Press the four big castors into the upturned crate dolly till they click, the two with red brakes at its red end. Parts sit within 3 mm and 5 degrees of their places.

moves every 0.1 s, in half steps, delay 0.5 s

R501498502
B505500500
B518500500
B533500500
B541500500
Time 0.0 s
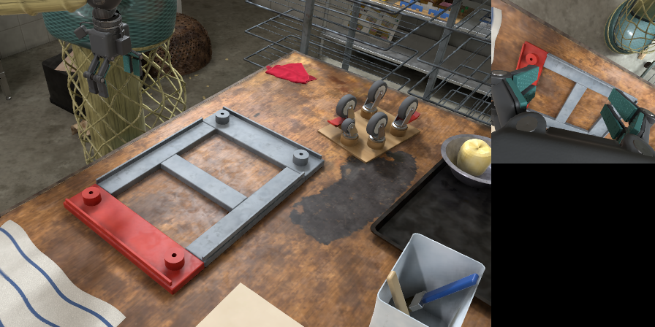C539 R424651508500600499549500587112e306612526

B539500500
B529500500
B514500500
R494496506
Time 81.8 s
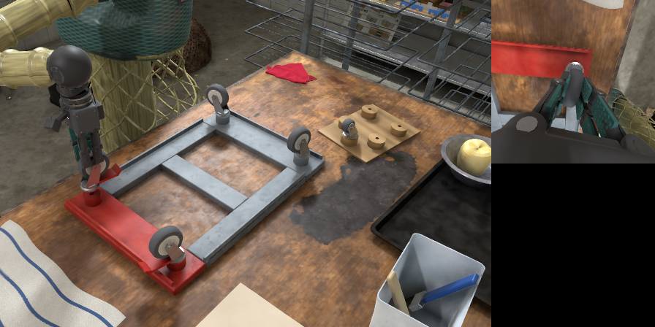C539 R412677470500600499437500578021e311649528

R501512502502500499500
hold
hold
R501498502
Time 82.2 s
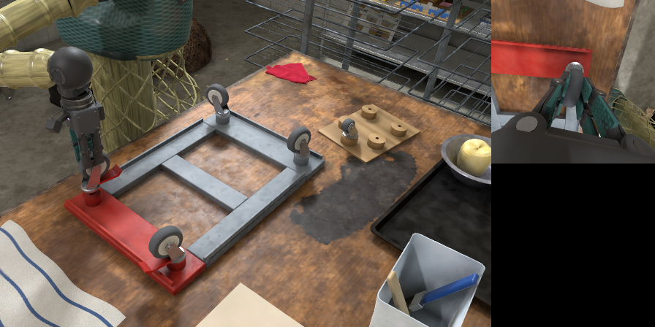C539 R412679470500600499437500578021e311649529

R499498503
hold
R501504502
R501512502501500502500
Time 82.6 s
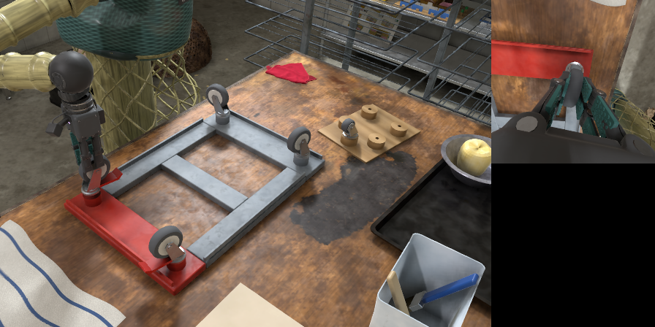C539 R412681470500600499437501578021e311649529

R501518502
R502518504
R500516504
R499520503
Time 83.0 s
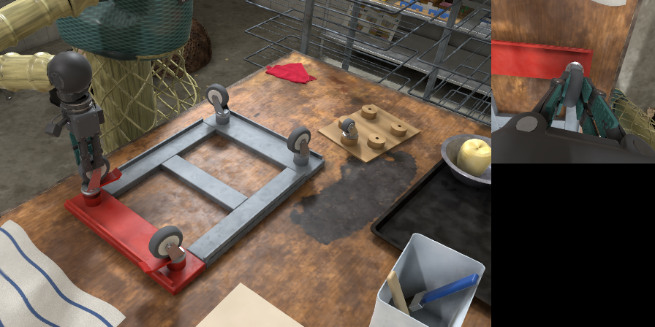C539 R411681470500600500437501578021e310649529

R501526502
R501532502
R500534500
hold
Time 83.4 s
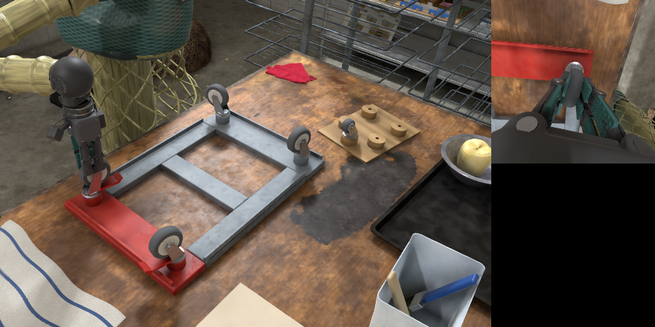C539 R412684470500600499437501578021e310649530

R498528496
R498518496
R500508500
R500498500
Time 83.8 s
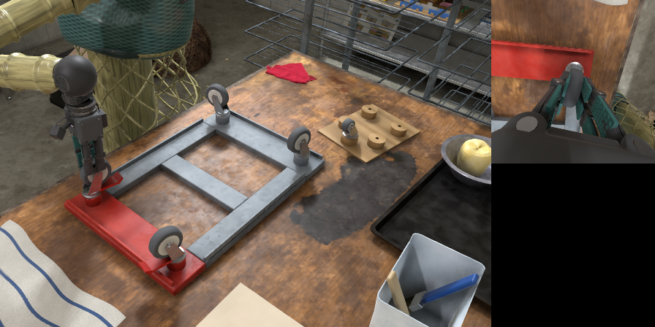C539 R412684471499600497437501578022e310649530

R500492500e504506498
R500490500
hold
R499490503
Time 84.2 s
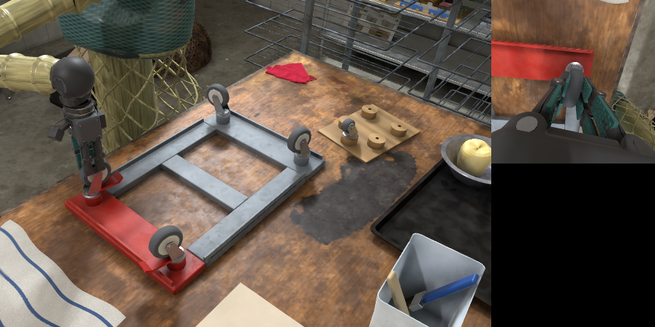C539 R412684471500600499437501578021e310649530

hold
hold
R500494504502500499540
R500498504502500499540
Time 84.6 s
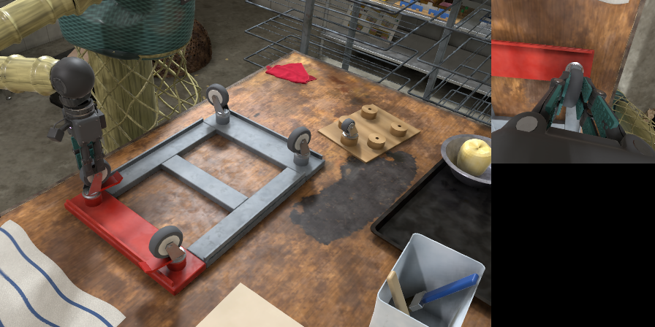C539 R412684470500600499437500578021e310650530

R500498504502500499540
R503496505500500500530
R506484503
R506472503
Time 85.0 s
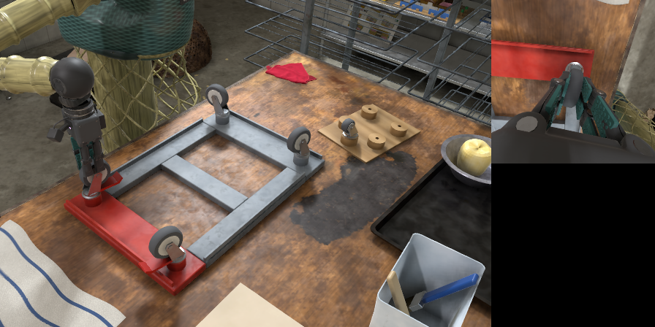C539 R412684470500600499437500578021e310650530

R503456505
R501444506e503484494
R500434513e497466495
R500428525e492456498
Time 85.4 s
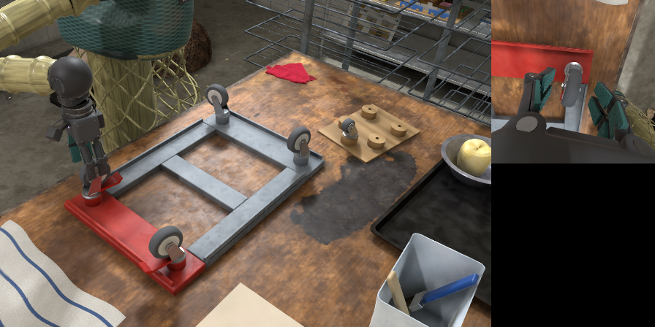C539 R411683470500600500437500578070e310650530

R500432538e488458502
R498440547e484464509
R499456544e482472512
R499470537e483476511
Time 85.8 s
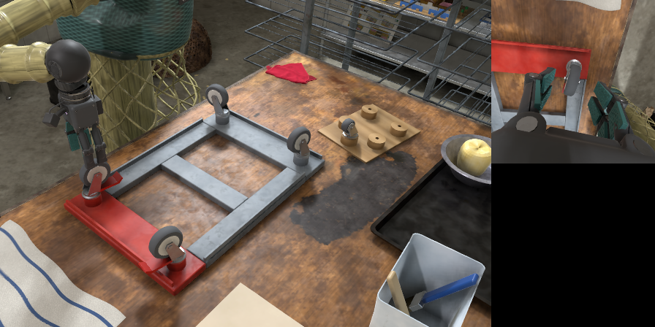C539 R412673471500600500437500578070e311648528

R499486523e485482510
R499494510e489486508
R499498503
hold
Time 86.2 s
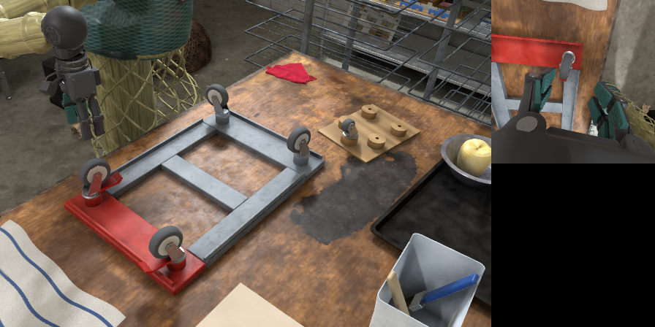C539 R411658479500600499437501578070e309639528

hold
hold
hold
hold
